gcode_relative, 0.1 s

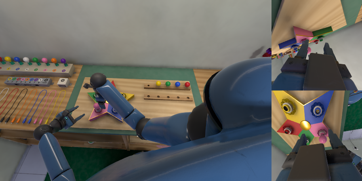R 522 -46 934, 9 4 -99, -83 56 -5, 77. L 556 124 885, 47 -68 -56, 86 22 46, 54. Base. Camera 92 -34 1618, 49 -27 -83, -48 -88 0

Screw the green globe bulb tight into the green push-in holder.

T1 G91 G1 X-6.5 Y-25.2 Z4.1 A-1.3 B-2.1 C5.9 S77.5
T2 G91 G1 X9.1 Y-13.2 Z-3.6 A-5.8 B3.5 C1.8 S54.1
